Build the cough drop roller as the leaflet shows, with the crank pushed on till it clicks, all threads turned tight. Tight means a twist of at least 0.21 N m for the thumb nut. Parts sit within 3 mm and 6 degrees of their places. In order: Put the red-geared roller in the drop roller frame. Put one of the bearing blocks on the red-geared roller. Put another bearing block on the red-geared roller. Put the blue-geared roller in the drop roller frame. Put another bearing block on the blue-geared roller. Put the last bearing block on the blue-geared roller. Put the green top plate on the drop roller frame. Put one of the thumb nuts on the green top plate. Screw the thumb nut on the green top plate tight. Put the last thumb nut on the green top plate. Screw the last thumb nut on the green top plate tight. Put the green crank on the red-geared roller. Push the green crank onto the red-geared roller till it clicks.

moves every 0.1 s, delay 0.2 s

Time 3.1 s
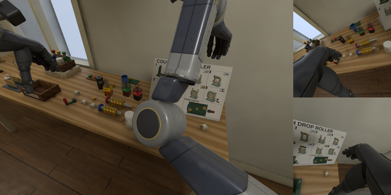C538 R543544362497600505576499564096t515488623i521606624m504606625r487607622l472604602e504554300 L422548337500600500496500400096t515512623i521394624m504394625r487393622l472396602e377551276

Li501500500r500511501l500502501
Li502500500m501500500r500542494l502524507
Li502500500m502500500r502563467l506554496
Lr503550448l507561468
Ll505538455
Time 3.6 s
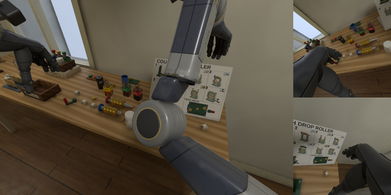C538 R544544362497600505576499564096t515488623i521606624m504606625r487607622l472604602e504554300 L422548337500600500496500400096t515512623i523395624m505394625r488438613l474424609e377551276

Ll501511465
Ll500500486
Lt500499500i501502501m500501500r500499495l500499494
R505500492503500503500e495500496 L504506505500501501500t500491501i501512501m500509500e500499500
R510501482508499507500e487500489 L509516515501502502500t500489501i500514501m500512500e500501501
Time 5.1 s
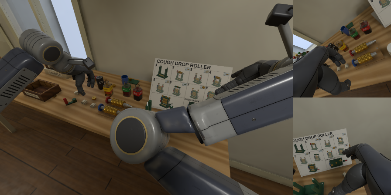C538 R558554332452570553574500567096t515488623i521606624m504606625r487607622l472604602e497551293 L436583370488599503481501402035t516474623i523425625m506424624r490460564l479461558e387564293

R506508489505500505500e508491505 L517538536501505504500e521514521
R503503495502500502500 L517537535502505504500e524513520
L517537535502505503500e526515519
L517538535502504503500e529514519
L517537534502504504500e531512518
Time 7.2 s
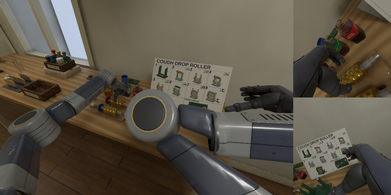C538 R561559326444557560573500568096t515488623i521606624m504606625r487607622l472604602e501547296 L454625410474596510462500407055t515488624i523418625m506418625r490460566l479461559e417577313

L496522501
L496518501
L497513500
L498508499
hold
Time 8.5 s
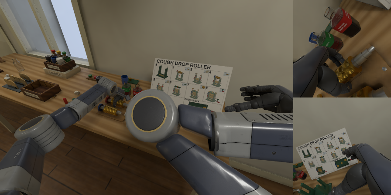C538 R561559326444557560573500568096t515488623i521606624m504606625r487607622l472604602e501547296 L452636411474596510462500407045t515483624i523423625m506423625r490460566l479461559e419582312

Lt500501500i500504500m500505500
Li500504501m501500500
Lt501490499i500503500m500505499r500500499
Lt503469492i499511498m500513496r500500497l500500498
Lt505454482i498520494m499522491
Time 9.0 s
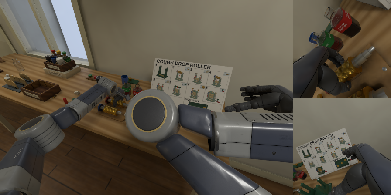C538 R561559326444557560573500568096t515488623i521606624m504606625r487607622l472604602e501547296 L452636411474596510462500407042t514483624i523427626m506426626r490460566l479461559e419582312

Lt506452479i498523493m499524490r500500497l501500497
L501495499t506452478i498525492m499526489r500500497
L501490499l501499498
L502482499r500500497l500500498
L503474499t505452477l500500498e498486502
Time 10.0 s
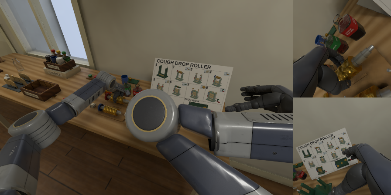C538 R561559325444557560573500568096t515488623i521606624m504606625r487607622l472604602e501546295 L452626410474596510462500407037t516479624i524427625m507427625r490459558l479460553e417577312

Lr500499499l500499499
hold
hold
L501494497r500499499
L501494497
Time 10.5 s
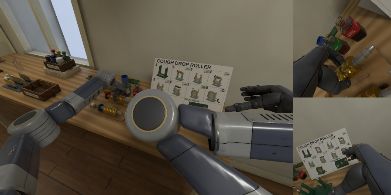C538 R561559325444557560573500568096t515488623i521606624m504606625r487607622l472604602e501547295 L453626410474596510462500407037t516479624i524427625m507427625r490458557l478458551e417577312

hold
hold
L514487500
L528479502
L541471503501501500500
L545468502
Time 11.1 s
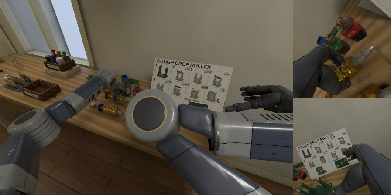C538 R561559325444557560573500568096t515488623i521606624m504606625r487607622l472604602e501547295 L456624411474596510462500407037t516479624i524427625m507427625r490458556l478458551e421575314

L547468495
L545469489e527480507
L544470482
L542471476
L541472472500500501500
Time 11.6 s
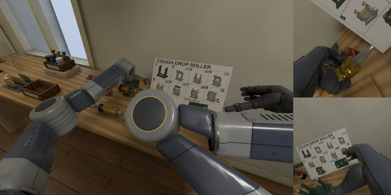C538 R561559325444557560573500568096t515488623i521606624m504606625r487607622l472604602e501547295 L480610409474596511462500408037t516479624i524427625m507427625r490458556l478458551e435566318

L540472471
L540473469
R500499498 L538475467e518485500
Re498502499 L531479461e509489500
L522485455501500501500e500494499
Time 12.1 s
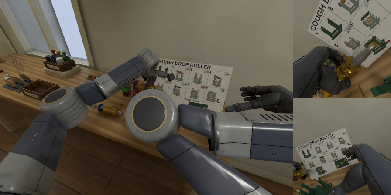C538 R561559325444557560573500568096t515488623i521606624m504606625r487607622l472604602e500547295 L502597394473596511462500408037t516479624i524427625m507427625r490458556l478458551e443560319

L512495452e494498500
L505505455e491505500
L501514470499500500500e492511500
L500518487e496511500
L499511497e498505500
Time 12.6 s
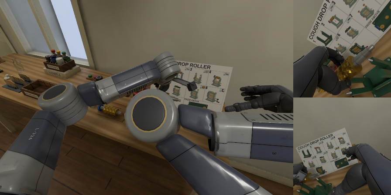C538 R561559326444557560573500568096t515488623i521606624m504606625r487607622l472604602e500547296 L512597371473596512461501408037t516479624i524427625m507427625r490458556l478458551e440561319

Le500501500
hold
hold
hold
hold
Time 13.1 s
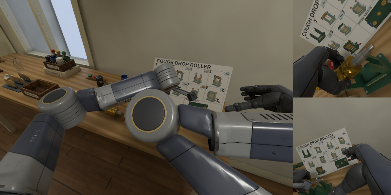C538 R561559325444557560573500568096t515488623i521606624m504606625r487607622l472604602e500546295 L511600370473596511461500408037t516479624i524427625m507427625r490458556l478458551e439562319

L499497499
L499497499
L499497499
hold
hold
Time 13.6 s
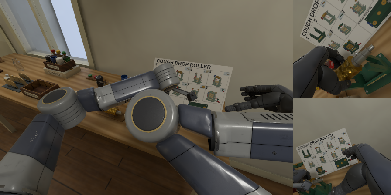C538 R561559325444557560573500568096t515488623i521606624m504606625r487607622l472604602e500546295 L511601370473596511461500408037t516479624i524427625m507427625r490458556l478458551e439562319

hold
L500496499
L500498499
L500504499500500501500
L500510498
L500515498
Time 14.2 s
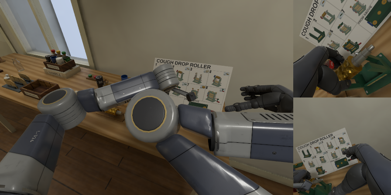C538 R561559325444557560573500568096t515488623i521606624m504606625r487607622l472604602e500546295 L511603371472595511461499408037t516479624i524427625m507427625r490458556l478458551e439563319

L500519498e498510499
L500522498e499511499
L500523498e500512499
L500523498e499514498
L500521498e499512498
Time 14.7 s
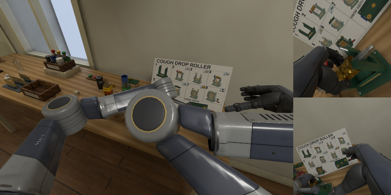C538 R561559325444557560573500568096t515488623i521606624m504606625r487607622l472604602e500546295 L511618371472595511461499408037t516479624i524427625m507427625r490458556l478458551e439570319

L500515498e501507499
L500509499501500500500t503452478i496526492m498526490e500505499
L500502498e501501500
hold
hold
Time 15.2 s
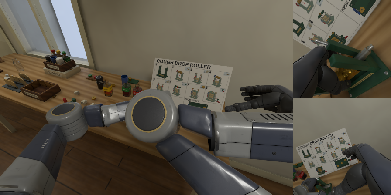C538 R561559325444557560573500568096t515488623i521606624m504606625r487607622l472604602e500547295 L511626371472595512461500408037t515479624i523427626m505427626r490458556l478458551e438574318

hold
L499499499t503462486i499520494m501520493
Lt500486497i500507499m501507498
Lt500501500i500499500m500499500
Lt500502500i499498500m499498500
Lt500502500i499497500m499497500
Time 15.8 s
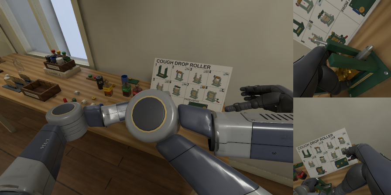C538 R561559326444557560573500568096t515488623i521606624m504606625r487607622l472604602e500547296 L511625371472595512461500408041t515481625i523425626m505425626r490458556l478458551e438575318

Lt500503500i500496500m499496500
Lt500510499i501491500m500492499r500500503l500501501
Lt500507499i501493499m501495499r500501504l501502505
Lt500503500i501498500m501499500r500500505l500501504
Lt500499500i501503500m501502500r500501504l500501503
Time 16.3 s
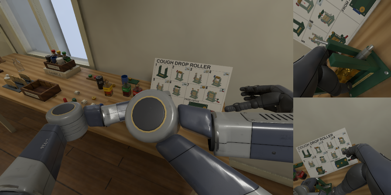C538 R561559326444557560573500568096t515488623i521606624m504606625r487607622l472604602e500547296 L511625371472595512461500408057t515489624i523417625m505418625r490458559l478460553e439574318

L500497499t500498500r500500503l500500502
L500486499
L500473498r500500502l500500502
L499464498
L500460499r500500502l500500502e501479502
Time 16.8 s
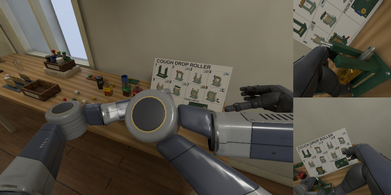C538 R561559326444557560573500568096t515488623i521606624m504606625r487607622l472604602e500547296 L511620371472595512461500408053t515487624i524420626m506420625r490458563l478460557e439572319

L500459499r500501501e503477502
L500461499r500501501l501500501e502480501
L500468499r500501501e502483500
L500476499e503487500
L500487499e502495500
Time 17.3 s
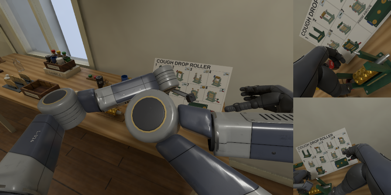C538 R561559326444557560573500568096t515488623i521606624m504606625r487607622l472604602e500547296 L511598371472595512461500408053t515487624i524420626m506420625r490460566l479460559e439561319

hold
hold
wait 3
Li500499500
Lt500506501i498493501m500511495
Lt500515501i495483500m499527481
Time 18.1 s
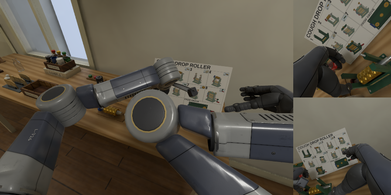C538 R561559326444557560573500568096t515488623i521606624m504606625r487607622l472604602e500547296 L511596371472595512461500408053t515487624i524419626m506420625r490460566l479460559e440560319

Lt500521500i494479499m500533462
Lt500518498i493483497m500522458
Lm501509471
Li498498499
Lm500501496
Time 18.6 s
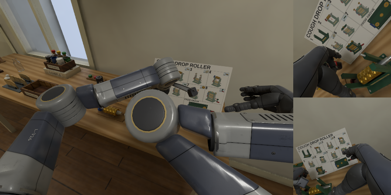C538 R561559326444557560573500568096t515488623i521606624m504606625r487607622l472604602e500547296 L511596371472595512461500408070t515511623i516396624m506455579r490460566l479460559e440560319

Lt500501500
hold
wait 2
L499499499500499499500
L497499504501497497500
L493500512503492492500
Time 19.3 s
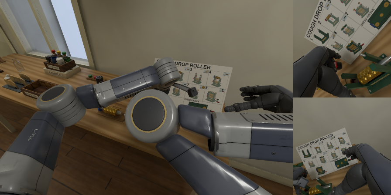C538 R561559326444557560573500568096t515488623i521606624m504606625r487607622l472604602e500547296 L510596371473596511462501407071t515512623i515396624m506456575r490460566l479460559e440560319

L488501520505486486500e489516499
L482501528507481481500e486524498
L474500535509476477500e482526496
L464498540511473473500e477529493
L455498542512471471500e475532490
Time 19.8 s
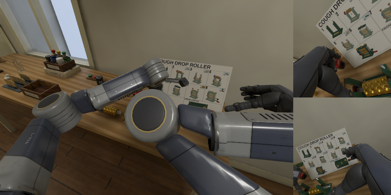C538 R561559326444557560573500568096t515488623i521606624m504606625r487607622l472604602e500547296 L501597387501598519500519402071t515512623i515396624m506456575r490460566l479460559e433569318

L447497541513470470500e477533488
L441496538515470470500
L436496533515471471500
L435496526515473473500
L438497518514476477500
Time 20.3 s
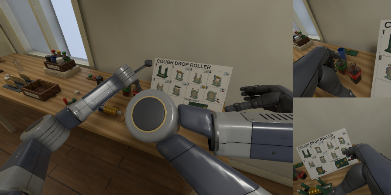C538 R561559326444557560573500568096t515488623i521606624m504606625r487607622l472604602e500547296 L475594408532581549558524422071t515512623i515396624m506456575r490460566l479460559e419586311

L446498511512481481500
L457499507510485486500
L471499503507490491500
L486500500503495496500
L496499499501498499500
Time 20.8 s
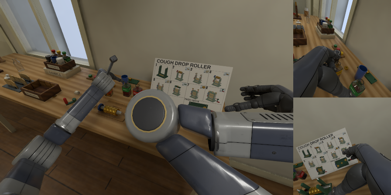C538 R561559326444557560573500568096t515488623i521606624m504606625r487607622l472604602e501547296 L447593416534557575586513451071t515512623i515396624m506456575r490460566l479460559e414598303

hold
hold
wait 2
L502499499
L503499499
hold
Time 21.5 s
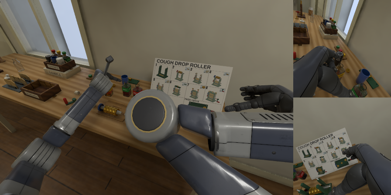C538 R561559326444557560573500568096t515488623i521606624m504606625r487607622l472604602e501547296 L447593416533556576587513452071t515512623i515396624m506456575r490460566l479460559e414598303

hold
hold
L491509494499499499500t500494501i500507501e494504494
L481519489498497498500t500488501i500512501e490510487
L472526485498495498500t500487501i500511500e489516482
L468531483498495498500t500487500i500506499
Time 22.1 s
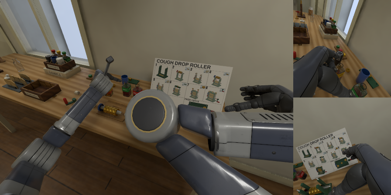C538 R561559326444557560573500568096t515488623i521606624m504606625r487607622l472604602e500547296 L443597414532557575588511454061t515506624i515404627m506456575r490460566l479460559e412601300

L466534483497495498500t500488500i500508499
L466534483497494498500t500487500i500511500
L466533482497494498500t500488500i500511500e493516477
L467533482497494498500t500489500i500511500e493514478
L468532483497495498500t500498500i500503500m500500499
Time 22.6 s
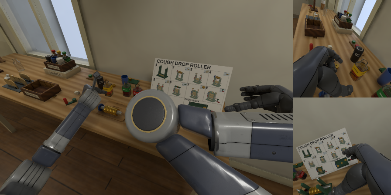C538 R561559326444557560573500568096t515488623i521606624m504606625r487607622l472604602e501547296 L424616405527560576593505463033t515486624i515420626m506456575r490460566l479460559e407612287

L470530484497495498500t500492499i500509499m501500497r500500498l500500499
L476523487497496499500t500498500i500503500m501500500r499500500l500501500
L484515491498497499500t500501500i500501500m500500501r500500501
L493507495t500493499i500508499m499500500r500500499
Lt500499500i499500500m500500501r500500501
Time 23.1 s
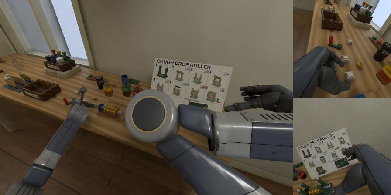C538 R561559326444557560573500568096t515488623i521606624m504606625r487607622l472604602e501547296 L409631398523563574596500471022t515479624i515428625m507457574r490460566l479461559e406618277

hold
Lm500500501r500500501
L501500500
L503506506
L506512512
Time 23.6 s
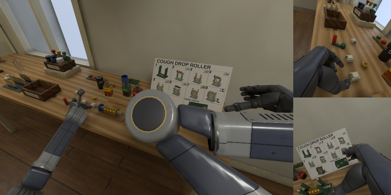C538 R561559326444557560573500568096t515488623i521606624m504606625r487607622l472604602e501547296 L409631398522563574596500471021t515478624i515428625m506457574r490460566l479461559e406618277

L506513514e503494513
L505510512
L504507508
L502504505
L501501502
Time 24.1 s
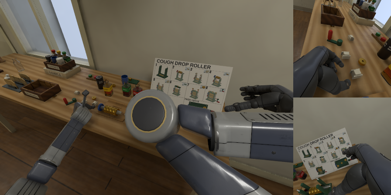C538 R561559326444557560573500568096t515488623i521606624m504606625r487607622l472604602e501547296 L411638404523563574596500471021t515478624i515428625m506457574r490460566l479461559e408616282

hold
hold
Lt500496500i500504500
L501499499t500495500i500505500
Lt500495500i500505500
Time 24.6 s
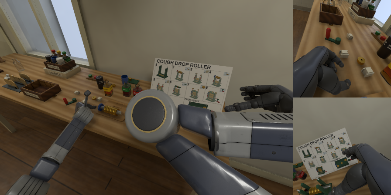C538 R561559326444557560573500568096t515488623i521606624m504606625r487607622l472604602e501547296 L411639405522563574596500471018t515476624i515430625m506457574r490460566l479461559e409616283

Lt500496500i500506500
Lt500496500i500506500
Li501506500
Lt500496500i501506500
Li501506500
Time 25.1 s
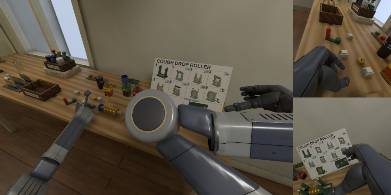C538 R561559326444557560573500568096t515488623i521606624m504606625r487607622l472604602e501547296 L411639405522563574596500471008t515470624i516438626m506457574r490460566l479461559e409616283

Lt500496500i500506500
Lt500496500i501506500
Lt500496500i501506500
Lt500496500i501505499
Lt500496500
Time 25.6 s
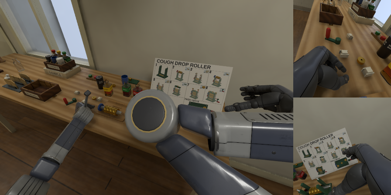C538 R561559326444557560573500568096t515488623i521606624m504606625r487607622l472604602e501547296 L411639405522563574596500471000t515465624i517446626m506457574r490460566l479461559e409616283

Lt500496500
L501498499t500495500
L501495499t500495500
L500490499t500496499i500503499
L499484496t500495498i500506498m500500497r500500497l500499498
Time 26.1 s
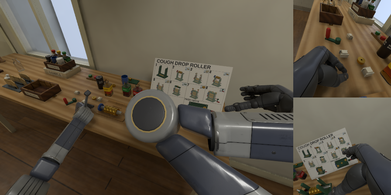C538 R561559326444557560573500568096t515488623i521606624m504606625r487607622l472604602e501547296 L411638405522563574596500471000t515460625i517448625m506457574r490460566l479461559e409616283

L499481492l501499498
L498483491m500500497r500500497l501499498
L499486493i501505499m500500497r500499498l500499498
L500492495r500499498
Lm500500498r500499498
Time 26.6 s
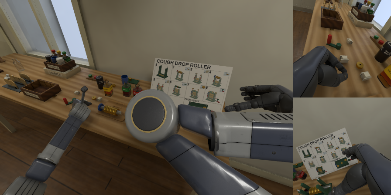C538 R561559326444557560573500568096t515488623i521606624m504606625r487607622l472604602e501547296 L410630402522563574596500471000t515460624i517449625m506457571r490460563l479460557e407615282

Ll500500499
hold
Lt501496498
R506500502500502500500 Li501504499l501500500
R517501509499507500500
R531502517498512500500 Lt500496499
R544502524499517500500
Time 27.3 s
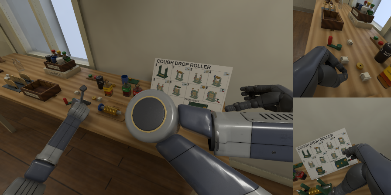C538 R563559327446557561575500566096t515488623i521606624m504606625r487607622l472604602e501548297 L410629402522563574596500471000t515461624i517449625m506457569r490459561l479460555e407615282

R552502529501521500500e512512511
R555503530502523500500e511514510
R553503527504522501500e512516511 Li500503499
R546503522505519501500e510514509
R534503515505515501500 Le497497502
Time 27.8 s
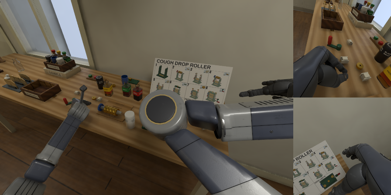C538 R592561344472556578594501533096t515488623i521606624m504606625r487607622l472604602e509554303 L410629402522563574596500471000t515461624i518450625m506457569r490459561l479460555e407616281

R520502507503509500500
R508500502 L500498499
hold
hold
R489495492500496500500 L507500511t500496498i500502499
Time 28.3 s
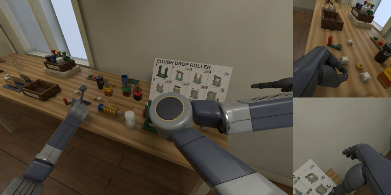C538 R602562349483553583598500520096t515488623i521606624m504606625r487607622l472604602e511557305 L410629402522563574596500471000t515461624i517450625m506457569r490459561l479460555e406615281

R476490484500491500500 L513501522500499500500t500502499i500496500m500500501r500500501l500501501
R466488479499487499500 L514500524t500512500i499484502m500500504r500501503l500501503
R459488476498484499500 L511500520500499500500t500517500i498476501m500500505r500502503l500502503
R456490473498482500500e487482489 L506499511t500515500i498478500r500501503l500501503
R455493473498482500500e488483487 L502498502i499488498r500500502
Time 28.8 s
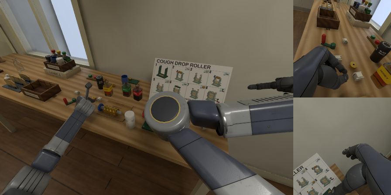C538 R587557341470554578593499537096t515488623i521606624m504606625r487607622l472604602e506552301 L415630412522563574596500472009t515471624i516438628m506457572r490460564l479461558e410610291

R455496473498482499500 Lt500503500m500500501
R457499475499483499500e489500491
R467506481499485500500e494503496 Lr500500501
R479512488498487500500
R491509494499492500500 Lt500499500
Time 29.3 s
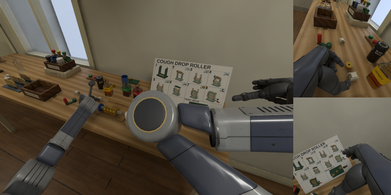C538 R565556328450556566579499561096t515488623i521606624m504606625r487607622l472604602e500549296 L416630413521563575596500473023t515480624i515426626m506457574r490460565l478461559e411610292

hold
R501500498
hold
hold
hold
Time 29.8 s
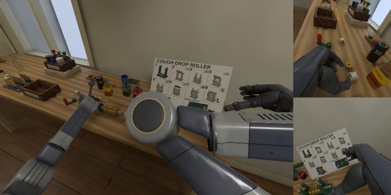C538 R561559326444557560573500568096t515488623i521606624m504606625r487607622l472604602e501548296 L416630413521563575596500473023t515479624i515426626m506457574r490460566l478461559e411610292

hold
L500500499
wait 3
L502506506
L503513513
L505515514
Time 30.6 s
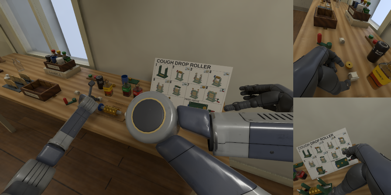C538 R561559326444557560573500568096t515488623i521606624m504606625r487607622l472604602e501548296 L416632415522563574596499473023t515479624i515426626m506457574r490460566l478461559e412609293

L504513511
L503509508
L502505505
hold
hold
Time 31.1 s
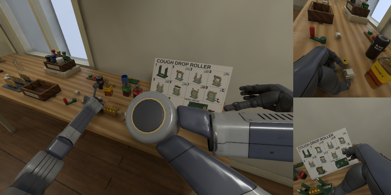C538 R561559326444557560573500568096t515488623i521606624m504606625r487607622l472604602e501548296 L417638420522563574596500472022t515479624i515426626m506457574r490460566l478461559e416607298

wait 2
L501499499t500497500i499505499
Lt500496500
Lt500496500i500505500
Lt500497500i500503500
Lt500497500i500504500
